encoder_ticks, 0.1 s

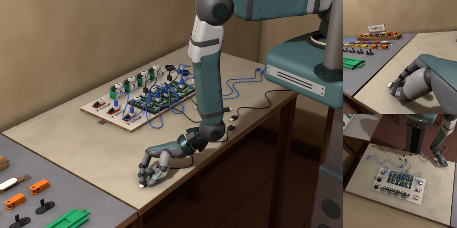R joints -63 80 107 -67 63, 271 493 12, -23 73 -64, 95 30 1, 4, tips 16 33 124, 16 60 126, 6 44 71. Torso joints 836. Base. Camera -654 1175 867, 67 -56 -49, -65 -76 -1
1333,2961,3263,1290,2764,4,16,33,124,16,60,126,6,44,71,836,0,0,2048

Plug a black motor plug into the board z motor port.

1333,2956,3268,1293,2764,0,16,46,121,17,48,122,6,44,68,836,0,0,2048
